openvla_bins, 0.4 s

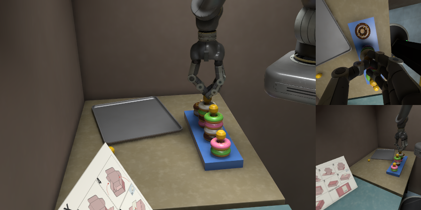R 171 -53 1242, 6 92 40, 98 2 -18, 1, tips 0 -10 173, 30 5 177, 0 14 178, -30 5 177. Camera 629, -3 -91 -40

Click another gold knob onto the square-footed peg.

126 115 123 128 128 128 0 128 128 128 128 128 128 128 128 128 128 128 128
